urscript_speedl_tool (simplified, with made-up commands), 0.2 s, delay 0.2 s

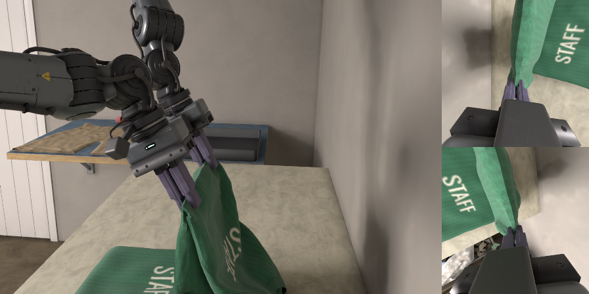R -49 273 645, 46 88 -7, 87 -47 -17, 8. L -24 274 835, 46 88 -7, -87 47 17, 8. Base. Camera 546, 0 27 96, 100 0 0

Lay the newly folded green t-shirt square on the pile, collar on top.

right: speedl(in_tool([-0.001, -0.026, -0.006, -0.02, 0.00, 0.00]), a=5)
right: rq_move(241)
left: speedl(in_tool([0.000, 0.029, -0.009, 0.02, 0.00, -0.01]), a=5)
left: rq_move(241)
set_base([0.000, 0.000, 0.00])
